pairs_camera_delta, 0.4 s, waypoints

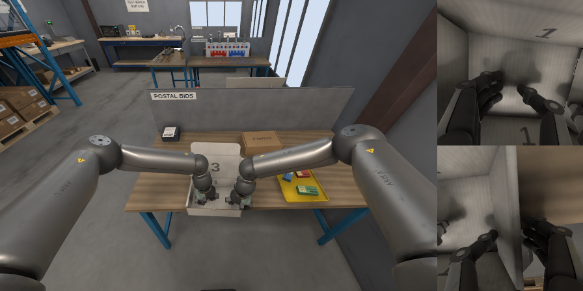R 94 281 755, -2 59 80, 100 5 -1, 43, tips 0 -30 144, 23 31 146, 0 31 146, -23 31 147. L -55 269 781, 3 60 80, 100 -3 -2, 23, tips 0 21 145, 23 -21 146, 0 -20 146, -23 -20 147. Base. Camera 745, 0 -75 -66

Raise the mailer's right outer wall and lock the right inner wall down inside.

R: position x=+5 y=+5 z=+5 rotation rx=-4.1 ry=+2.4 rz=-2.7 grip=-9 thumb thumb_x=+0 thumb_y=+5 thumb_z=+0 index index_x=+0 index_y=-5 index_z=+0 middle middle_x=+0 middle_y=-5 middle_z=+0 ring ring_x=+0 ring_y=-5 ring_z=+0 | L: position x=-2 y=+10 z=+8 rotation rx=+0.8 ry=+0.5 rz=-0.5 grip=+1 thumb thumb_x=+0 thumb_y=+0 thumb_z=+0 index index_x=+0 index_y=+0 index_z=+0 middle middle_x=+0 middle_y=+0 middle_z=+0 ring ring_x=+0 ring_y=-17 ring_z=+5 | base forward=+0 left=+0 turn_left=+0.0
